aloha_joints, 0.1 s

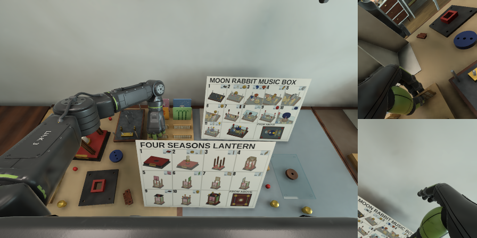R joints 116 49 -74 83 82 -97 32, 530 -291 571, -1 0 -100, 100 0 -1, 96, tips 15 -12 123, 21 106 124, 4 106 125, -13 107 122, -28 104 102. L joints 67 11 -94 50 100 -98 -142, 445 112 51, 0 0 -100, 100 0 0, 0, tips 15 -40 124, 24 -54 126, 6 -54 126, -10 -40 62, -21 -39 56. Torso joints 475. Base. Head 0 55. Camera 97 -2 682, 57 0 -82, 0 -100 0
[1.163, 0.200, -1.634, 0.865, 1.754, -1.707, -2.473, 0.00, 0.015, -0.040, 0.124, 0.024, -0.054, 0.126, 0.006, -0.054, 0.126, -0.010, -0.040, 0.062, -0.021, -0.039, 0.056, 2.030, 0.848, -1.286, 1.443, 1.431, -1.700, 0.567, 1.00, 0.015, -0.012, 0.123, 0.021, 0.106, 0.124, 0.004, 0.106, 0.125, -0.013, 0.107, 0.122, -0.028, 0.104, 0.102, 0.475, 0.000, 0.000, 0.000, 0.001, 0.960]

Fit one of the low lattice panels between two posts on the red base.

[1.179, 0.218, -1.623, 0.907, 1.760, -1.722, -2.447, 0.00, 0.017, -0.055, 0.119, 0.022, -0.046, 0.123, 0.005, -0.045, 0.122, -0.010, -0.040, 0.059, -0.020, -0.040, 0.055, 2.031, 0.848, -1.286, 1.443, 1.431, -1.700, 0.567, 1.00, 0.015, -0.012, 0.123, 0.021, 0.106, 0.124, 0.004, 0.106, 0.125, -0.013, 0.107, 0.122, -0.028, 0.104, 0.102, 0.475, 0.000, 0.000, 0.000, -0.002, 0.958]
